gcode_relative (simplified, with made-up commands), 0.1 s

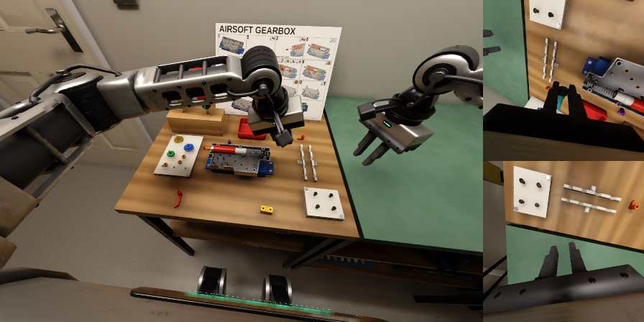R 423 -271 104, -3 6 -100, 91 42 0, 22. L 446 -68 118, 22 -37 -90, 2 93 -37, 18. Base. Head 6 52. Camera 115 8 438, 61 6 -79, 11 -99 0

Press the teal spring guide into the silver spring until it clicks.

T1 G91 G1 X0.5 Y-0.8 Z-0.4 A-0.4 B-0.1 C0.2 S22.1
T2 G91 G1 X0.3 Y-2.3 Z-2.3 A0.5 B3.2 C7.8 S0.5
